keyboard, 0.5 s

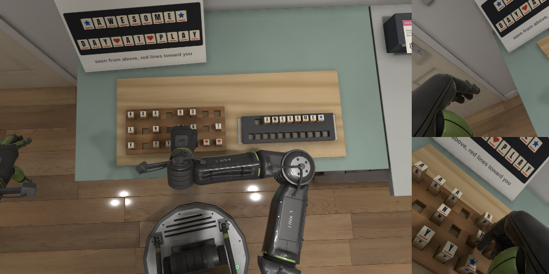R -84 984 135, 0 100 0, -4 0 100, 20, tips 15 23 124, 15 71 126, 6 44 74, -10 40 66, -21 39 60. L -460 817 59, 0 100 0, 20 0 -98, 96, tips 15 12 123, 21 -106 124, 4 -106 125, -13 -107 122, -28 -104 102. Base. Camera 1060, -1 99 15, 100 1 0

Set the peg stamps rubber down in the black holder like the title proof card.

R> d1 f1 w1 x1
